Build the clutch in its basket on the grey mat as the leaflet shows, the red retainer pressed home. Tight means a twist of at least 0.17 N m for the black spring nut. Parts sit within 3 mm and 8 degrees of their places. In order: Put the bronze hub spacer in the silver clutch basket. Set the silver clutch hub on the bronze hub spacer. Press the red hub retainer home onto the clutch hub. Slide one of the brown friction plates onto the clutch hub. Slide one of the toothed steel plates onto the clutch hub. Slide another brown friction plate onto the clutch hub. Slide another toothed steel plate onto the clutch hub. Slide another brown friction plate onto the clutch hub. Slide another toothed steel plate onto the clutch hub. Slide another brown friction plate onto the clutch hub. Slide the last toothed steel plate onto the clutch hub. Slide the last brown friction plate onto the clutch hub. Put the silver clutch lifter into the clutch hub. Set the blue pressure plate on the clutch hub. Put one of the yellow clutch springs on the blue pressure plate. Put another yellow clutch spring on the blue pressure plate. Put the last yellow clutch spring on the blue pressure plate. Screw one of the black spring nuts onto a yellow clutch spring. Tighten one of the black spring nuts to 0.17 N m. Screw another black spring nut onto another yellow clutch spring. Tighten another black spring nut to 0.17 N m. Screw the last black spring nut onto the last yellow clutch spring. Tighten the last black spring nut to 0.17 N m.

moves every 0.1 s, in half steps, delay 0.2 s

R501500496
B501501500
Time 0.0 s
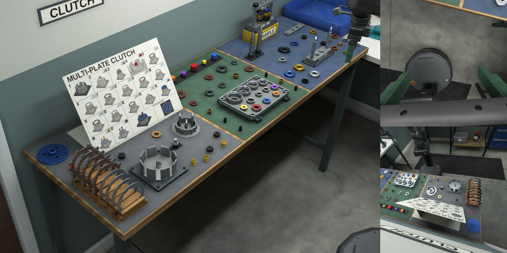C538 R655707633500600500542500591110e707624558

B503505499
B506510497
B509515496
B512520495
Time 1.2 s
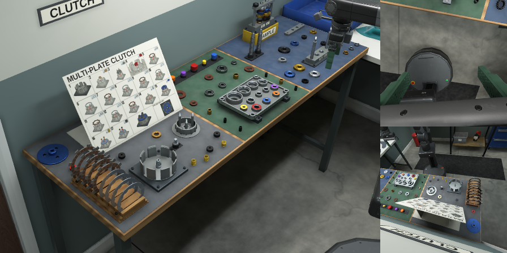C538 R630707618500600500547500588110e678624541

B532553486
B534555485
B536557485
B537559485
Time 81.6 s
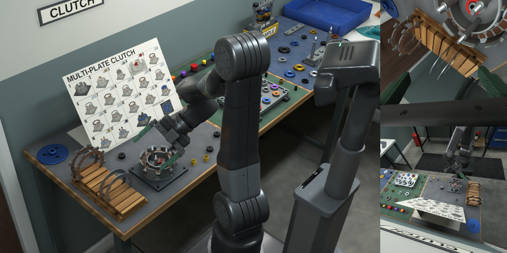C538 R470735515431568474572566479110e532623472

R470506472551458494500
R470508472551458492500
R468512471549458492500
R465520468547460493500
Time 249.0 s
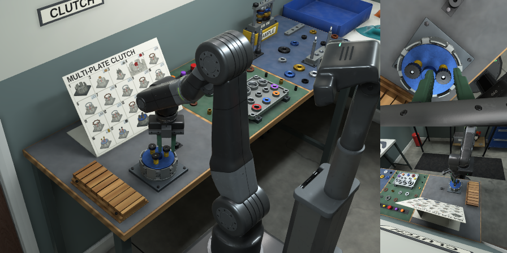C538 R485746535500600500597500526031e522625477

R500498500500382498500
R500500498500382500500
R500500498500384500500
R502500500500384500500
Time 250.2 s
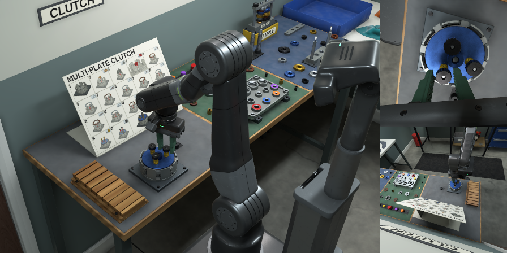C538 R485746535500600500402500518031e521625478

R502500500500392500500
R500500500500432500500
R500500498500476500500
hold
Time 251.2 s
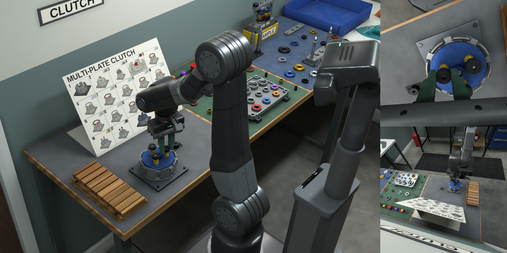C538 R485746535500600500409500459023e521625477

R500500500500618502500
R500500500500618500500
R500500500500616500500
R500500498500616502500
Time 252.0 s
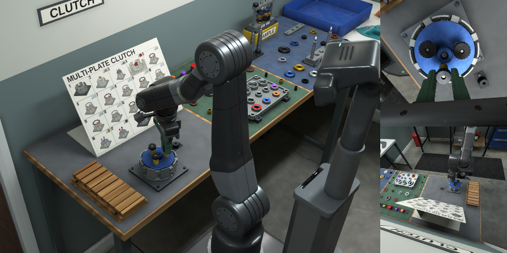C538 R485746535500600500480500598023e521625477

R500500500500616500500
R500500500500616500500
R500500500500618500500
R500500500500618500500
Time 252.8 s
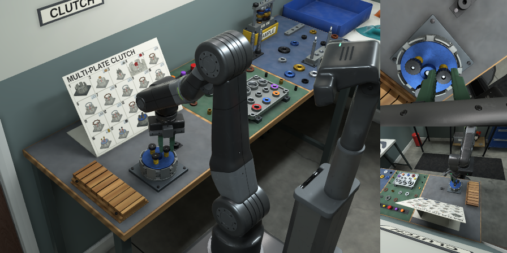C538 R485746535500600500600500497023e521625477

R500500500500618500500
R500500500500618500500
R500500500500618500500
R500500498500618500500
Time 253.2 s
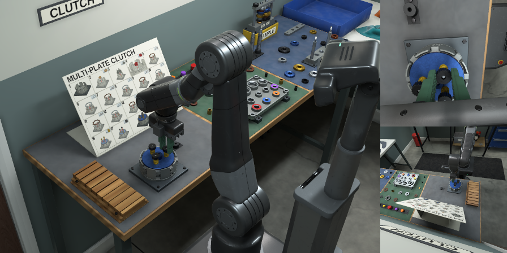C538 R485746535500600500560500420023e521625477

R500500498500618500500
R500500500500616500500
R500500500500608500510
R500500500500568500508
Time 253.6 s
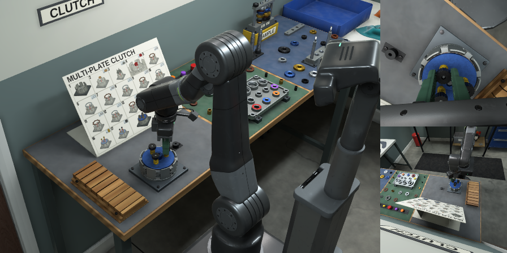C538 R485746535500600500475500403023e521625477

R500500498500524500500
hold
R502498499500492500500
R502498500500450500500
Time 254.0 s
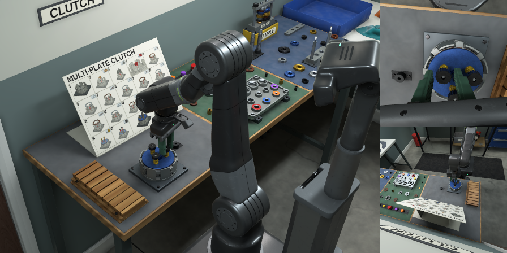C538 R485746535500600500447500416033e521625477

R500500500500404500500
R500500500500386500500
R500500498500384500500
R500500498500382500500
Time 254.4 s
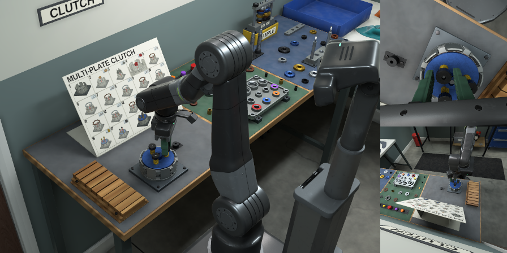C538 R485746535500600500504500400031e521625477

R500498498500382500500
R502498500500384500500
R502500500500384500500
R500500500500382500500
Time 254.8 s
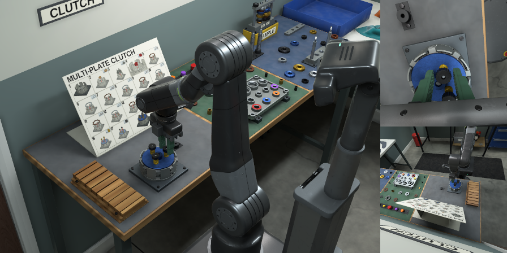C538 R485746535500600500580500441031e521625477

R500500498500382500500
R500500498500382500500
R500498498500382500500
R500498500500384498500
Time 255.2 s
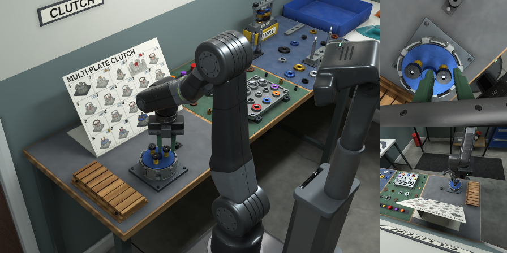C538 R485746535500600500596500526031e521625477

R500500500500384498500
R500500498500382500500
R502498499500382500500
R502498500500384500500
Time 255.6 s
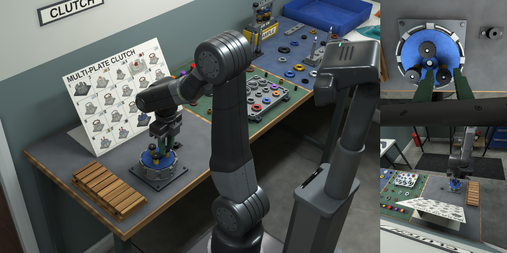C538 R485746535500600500539500592031e521625477

R500500500500384500500
R500500500500382500500
R500500498500382500500
R500500498500382500500
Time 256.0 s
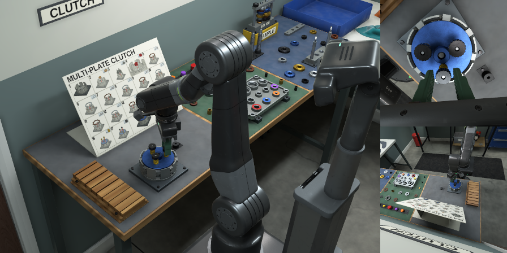C538 R485746535500600500453500588031e521625477

R500500498500382500500
R502498500500384500500
R502498500500384500469
R500500500500382500500
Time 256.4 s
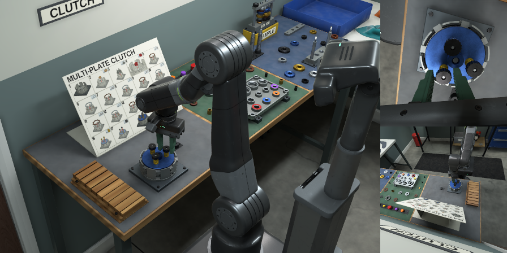C538 R485746535500600500402500518031e521625478

R500500498500390500500
R500498498500434500500
R500498498500478502500
R500498498500496502500
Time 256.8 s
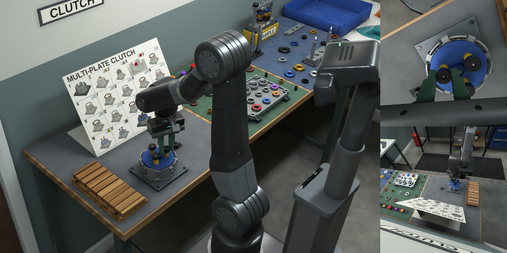C538 R485746535501600500415501447023e521625478

hold
hold
hold
R500498498500550500500
R500498498500600500500
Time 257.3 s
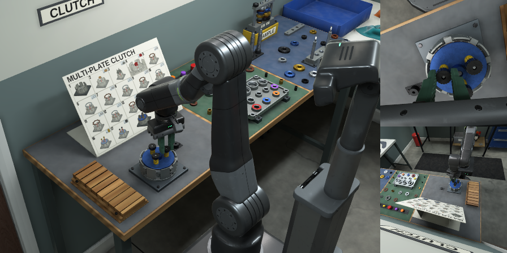C538 R485746535500600500416500446022e521625477

R500498498500616500500
R500498498500616500500
R500498498500618500500
R500498498500618500500
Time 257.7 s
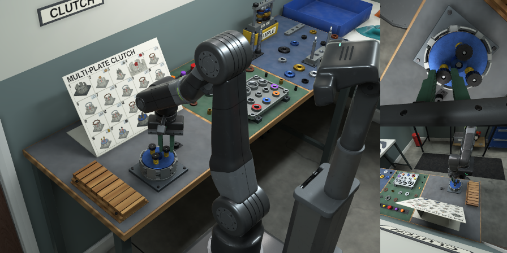C538 R485746535500600500403500524022e521625478

R500500500500618500500
R500500500500618500500
R500498500502616500500
R500498498502616500500
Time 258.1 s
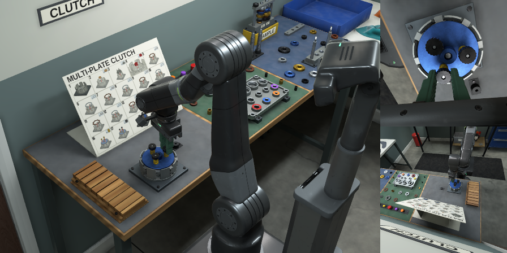C538 R485746535500600500459500591022e521625478

R500498498500618500500
R500500500500618500500
R500500500500618500500
R500500500500618500500
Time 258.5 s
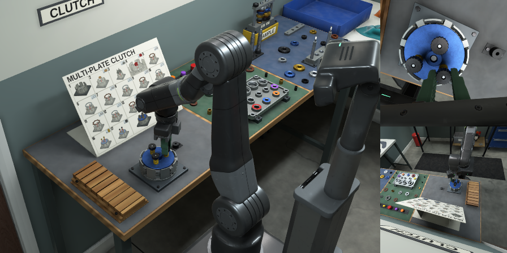C538 R485746535500600500546500589022e521625478

R500500500500616500500
R500500500500616500500
R500500500500618500500
R500498500500618500500
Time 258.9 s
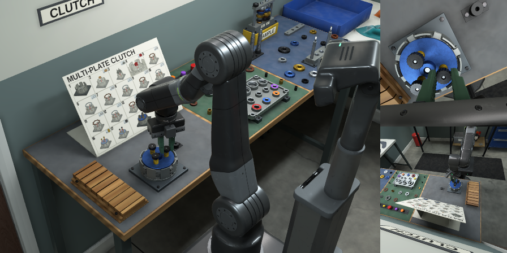C538 R485746535500600500598500520022e521625478

R500498500500618500500
R502500499500618500500
R502500499500616500500
R502498499500616500500
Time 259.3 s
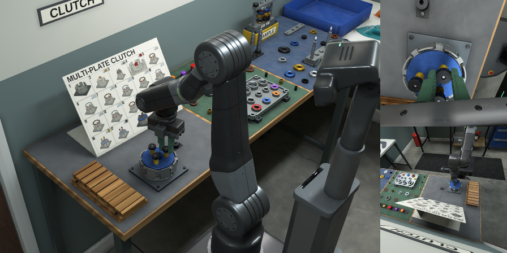C538 R485746535500600500576500435022e521625478

R500498500500618500500
R502498499500618500500
R502498499500618500500
R502498499500610500510
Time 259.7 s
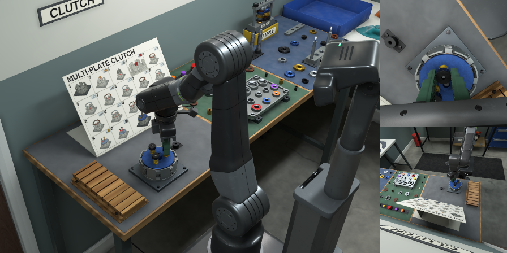C538 R485746535500600500497500400022e521625478

R502498499500568500508
hold
hold
hold
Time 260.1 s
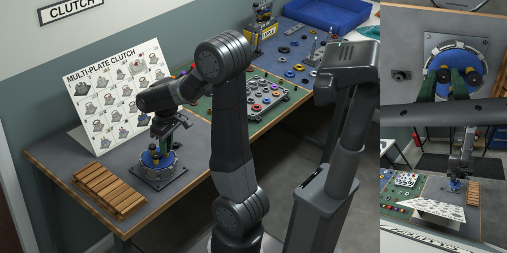C538 R485746535500600500447500415022e521625478

R500498498500500500500
hold
hold
R500500500500492500500
R500500500500450500500
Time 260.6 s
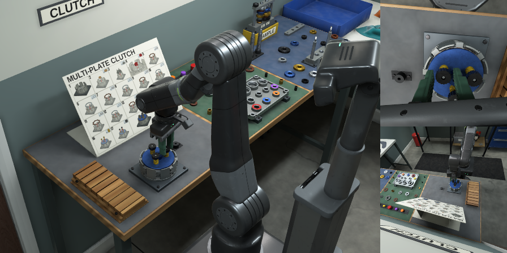C538 R485746535500600500447500415030e521625477

R502500500500404500500
R502498499500386500500
R500498498500384500500
R500500498500382500500
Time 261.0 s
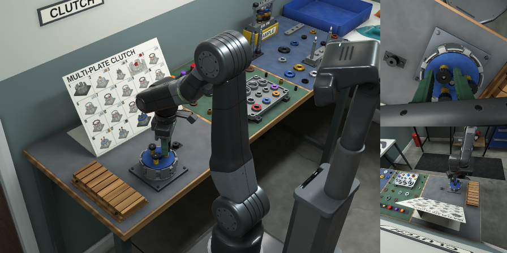C538 R485746535500600500504500400030e521625478

R500500500500382500500
R500500500500384500500
R500498498500384500500
R502498499500382500500
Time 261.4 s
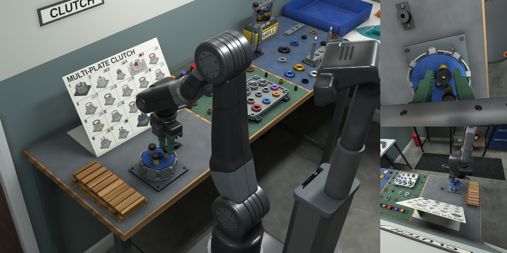C538 R485746535500600500580500441030e521625477

R502500499500382500500
R500500500500384500500
R500500500500384498500
R500498500500382498500
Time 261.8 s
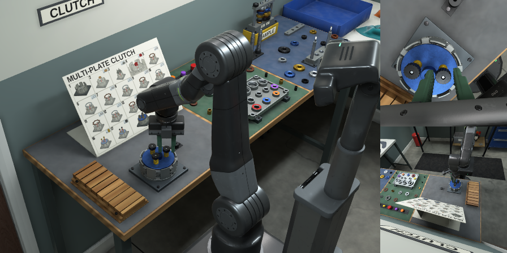C538 R485746535500600500597500526030e521625477

R500498498500382500500
R500500498500382500500
R502500499500382500500
R500500500500384500500
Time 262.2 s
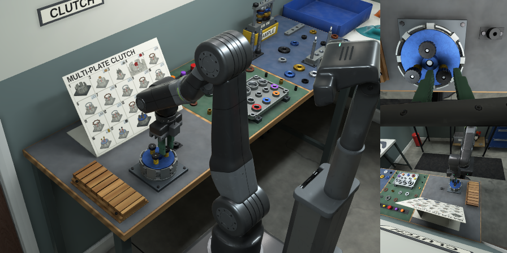C538 R485746535500600500539500592030e521625477

R500498500500384500500
R500498500500382500500
R500500498500382500500
R500500498500384500500
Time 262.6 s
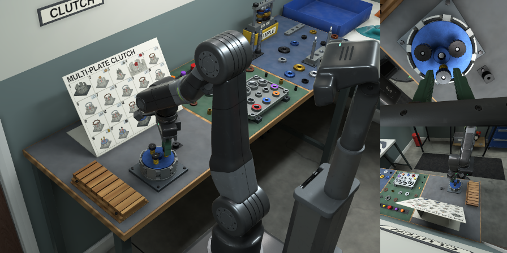C538 R485746535500600500453500588030e521625478

R502500500500384500500
R502498500502382500500
R500498498502382500469
R500500498500382500500
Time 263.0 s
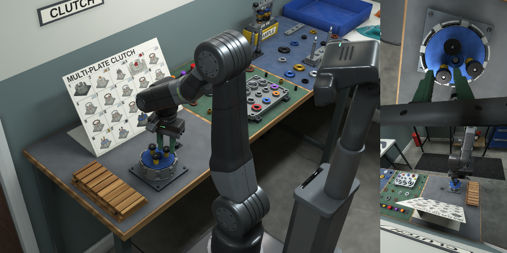C538 R485746535500600500402500518030e521625478

R500500500500392500500
R500500500500434500500
R500498500500476500500
hold
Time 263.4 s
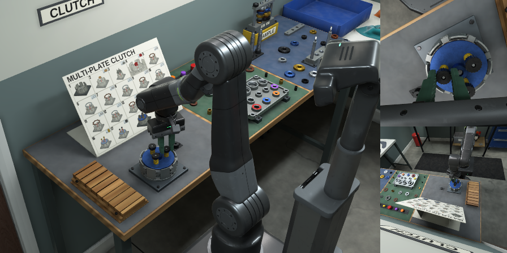C538 R485746535500600500415500447022e521625478

hold
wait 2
R500500498500546500500
R500500498500592500500
R500498500500608500500
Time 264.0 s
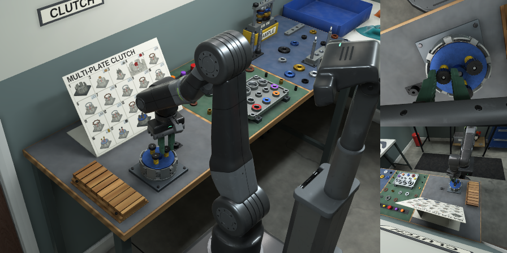C538 R485746535500600500414500450022e521625478

R500498500500608500500
R500498500500608500500
R500498498500608500500
R500498498500608500500
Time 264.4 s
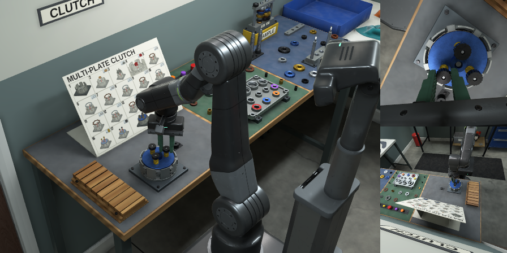C538 R485746535500600500404500528022e521625478

R500498500500608500500
R500498500500608500500
R502498500500608500500
R502498499502608500500
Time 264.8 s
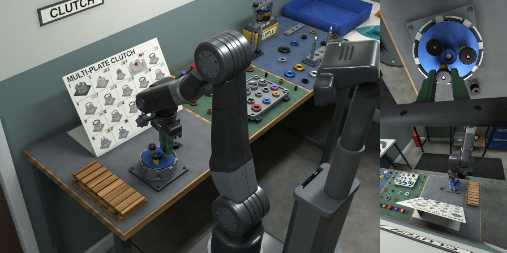C538 R485746535500600500456500590022e521625478

R500498498500608500500
R500498500500608500500
R500498500500608500500
R502498500500608500500
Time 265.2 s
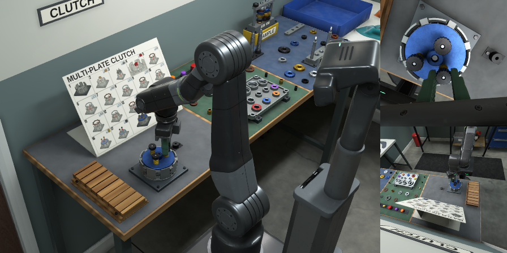C538 R485746535500600500536500593022e521625478

R502498499500602500500
R502498499502566500500
hold
hold
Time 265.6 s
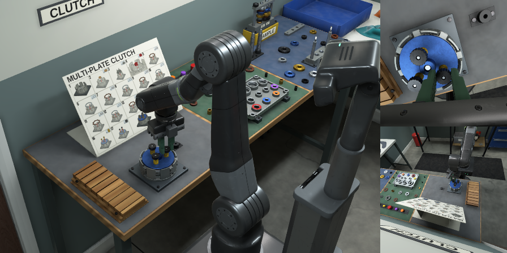C538 R485746535500600500590500544023e521625477

hold
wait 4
R502498500500534500500
R502498500500566500500
R502500500500576500500
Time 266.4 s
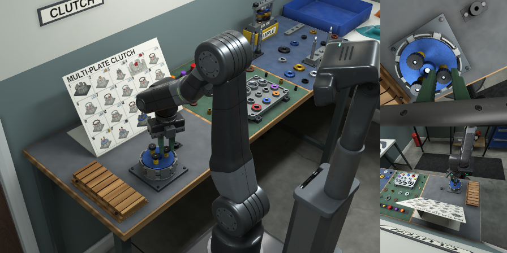C538 R485746535500600500593500536023e521625477

R502500499500578500500
R502500499500578500500
R502500499500572500500
R502500500500546500500
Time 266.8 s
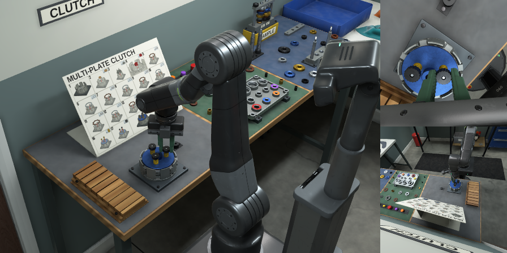C538 R485746535500600500598500480023e521625477

hold
hold
R502498499500500500510
R502498499500500500508
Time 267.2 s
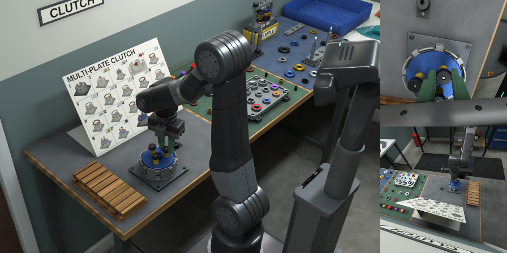C538 R485746535500600500589500455023e521625478

hold
hold
hold
R500500500
hold
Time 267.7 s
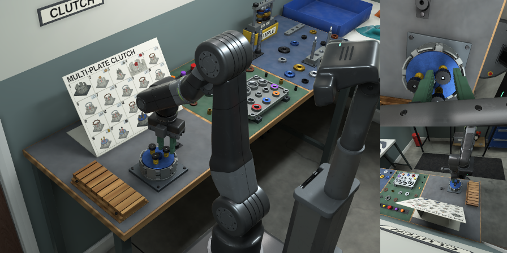C538 R486746535500600500589500455031e521625477

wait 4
R499500498
hold
hold
hold
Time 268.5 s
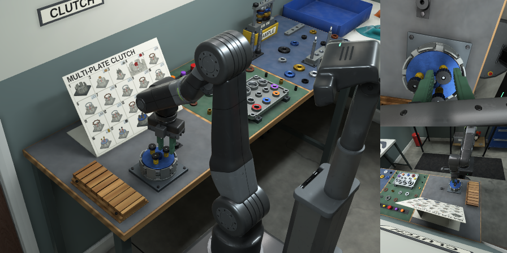C538 R485746535500600500589500455031e521625478

R500478498500500500503
R497458495500496500500
R484460482500478500500
R469474466500460500500
R465494460500454500500
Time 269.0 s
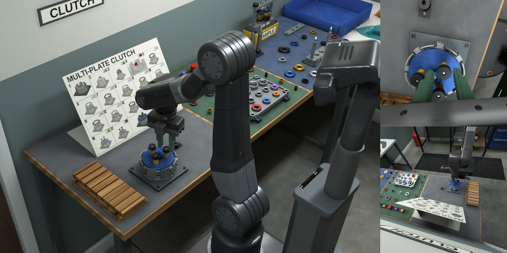C538 R485741534500600500591500458031e524624474

R468514465500460500500
R481530479500476500500
R494536492
R500526500
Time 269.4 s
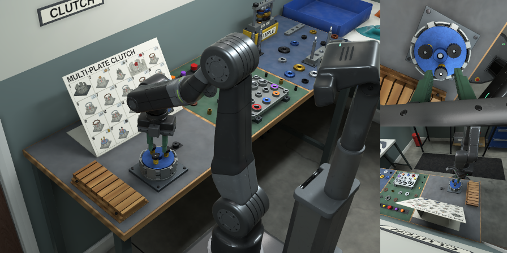C538 R477741527500600501599500487034e523624472

R502512500500500502466
R502504499
R502502499
hold
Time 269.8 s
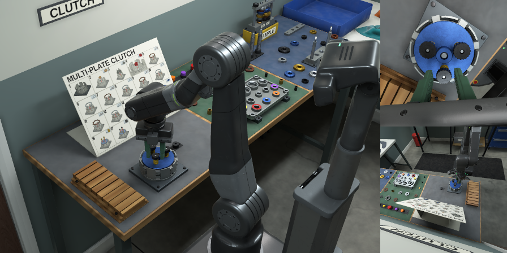C538 R477746526500600500599500489034e520624474

hold
hold
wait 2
R500500500500532500500
R500500500500566500500
